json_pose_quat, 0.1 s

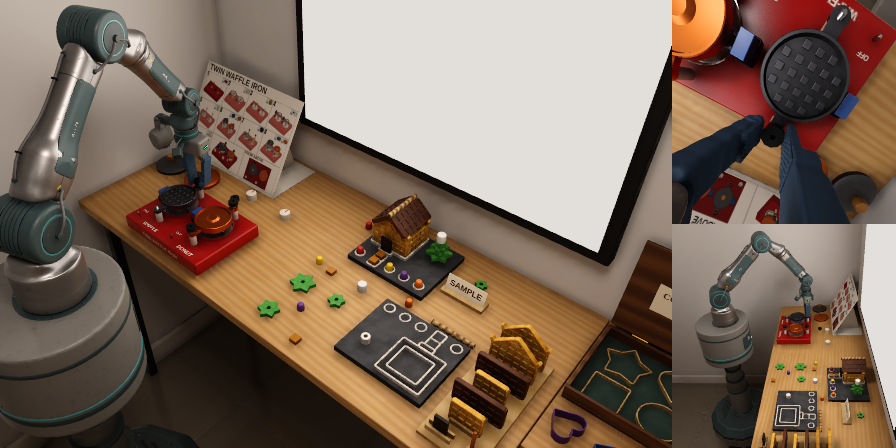R 528 240 102, 0 -1 -100, -31 95 -1, 26. Base. Camera -185 -1105 1139, 53 56 -63, 73 -68 0
{"arm": {"position": [0.528, 0.240, 0.102], "rotation": [0.003, 0.157, -0.988, 0.005], "gripper": 0.026}, "base": [0.000, 0.000, 0.000]}

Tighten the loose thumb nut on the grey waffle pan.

{"arm": {"position": [0.530, 0.241, 0.101], "rotation": [0.003, 0.140, -0.990, 0.005], "gripper": 0.011}, "base": [0.000, 0.000, 0.001]}
